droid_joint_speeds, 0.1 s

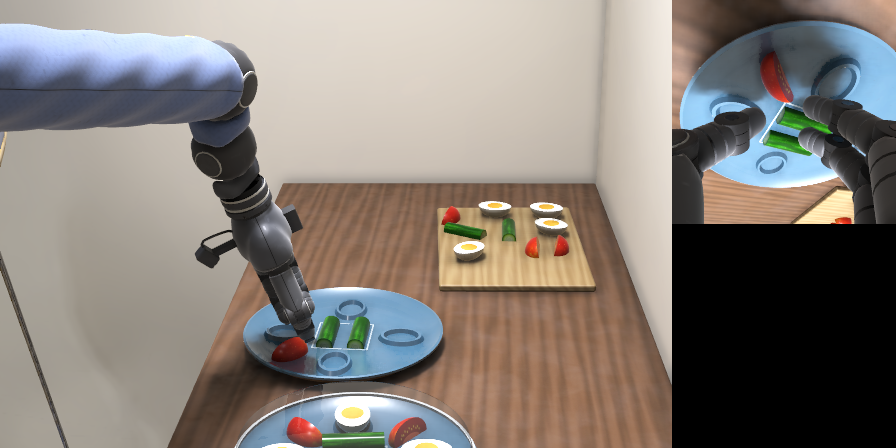R joints 104 80 -120 135 -59 -19 45, 558 -407 912, 32 13 -94, -7 99 11, 29, tips 0 -27 177, 15 25 178, -15 24 178. Torso joints 735. Base. Camera 367 -1654 1529, 18 91 -36, 98 -21 -3

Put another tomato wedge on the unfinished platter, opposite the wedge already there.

[-0.13, -0.61, 0.36, -0.07, -0.43, -0.01, 0.50, 0.82, 0.000, 0.000, 0.000, 0.000, 0.000, 0.000, 0.000, 0.000, 0.000, 0.002, 0.000, 0.000, 0.00]
